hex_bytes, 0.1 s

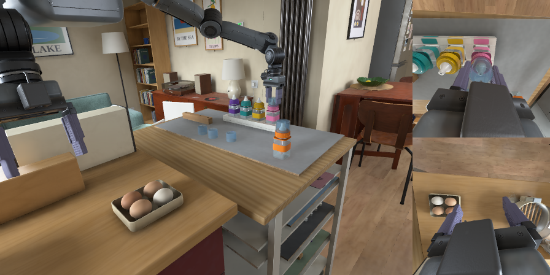R -272 158 352, 23 94 -25, -55 -9 -83, 94. L 309 286 1145, 0 100 0, 56 0 -83, 48. Base. Camera 436, -3 37 93, 100 7 0

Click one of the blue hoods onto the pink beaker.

8008008008008008000008178057BA80080080096E800800800
